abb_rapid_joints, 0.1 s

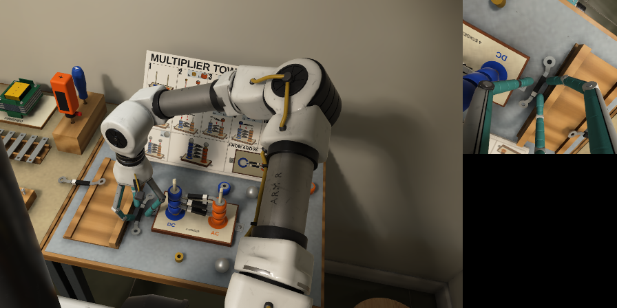R joints 119 7 -124 97 -68 59 167, 454 87 20, 0 0 -100, 1 100 0, 30, tips 0 -21 199, 18 11 199, -19 11 199. Torso joints 269. Base. Camera -75 -163 870, 67 5 -74, 17 -98 9
MoveAbsJ [118.6,6.9,-123.8,96.5,-67.9,59.2,167.2], vmax, fine, tool0;
g_MoveTo 29.8;
Set_thumb [0.0,-20.8,199.2];
Set_index [17.9,10.5,199.1];
Set_middle [-19.3,11.3,198.8];
Set_torso [269.4];
Set_base [0.0,0.0,0.0];

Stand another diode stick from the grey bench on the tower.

MoveAbsJ [118.1,6.9,-124.3,96.7,-68.6,58.5,167.5], vmax, fine, tool0;
g_MoveTo 21.4;
Set_thumb [0.0,-18.3,198.7];
Set_index [15.0,8.4,198.7];
Set_middle [-16.0,9.8,198.3];
Set_base [-0.2,0.0,0.0];
